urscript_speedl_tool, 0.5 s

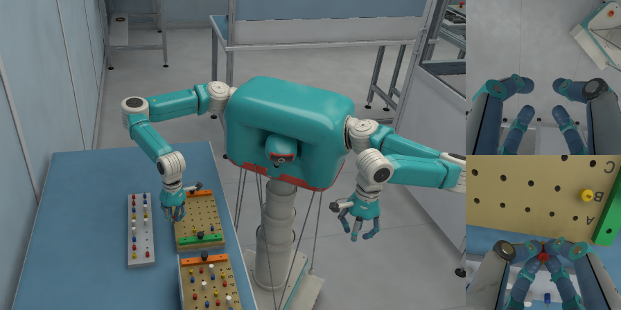R -159 970 1054, 0 100 0, -40 0 -92, 8, tips 0 -11 123, 11 0 123, 0 10 124, -11 0 123. L 358 802 832, 0 100 -1, -89 0 46, 32, tips 0 22 123, 22 0 123, 0 -23 124, -23 0 123. Base. Camera 1045, 2 56 83, 100 -4 0

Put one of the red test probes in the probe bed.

speedl(in_tool([0.141, -0.087, 0.007, 0.00, 0.01, -0.04]), a=5) # right
rq_move(255) # right
set_thumb([0.000, 0.000, 0.000]) # right
set_index([0.000, 0.000, 0.000]) # right
set_middle([0.000, 0.000, 0.000]) # right
set_ring([0.000, 0.000, 0.000]) # right
speedl(in_tool([0.000, 0.000, 0.000, 0.00, 0.00, 0.00]), a=5) # left
rq_move(190) # left
set_thumb([0.000, 0.000, 0.000]) # left
set_index([0.000, 0.000, 0.000]) # left
set_middle([0.000, 0.000, 0.000]) # left
set_ring([0.000, 0.000, 0.000]) # left
set_base([0.000, 0.000, 0.000])
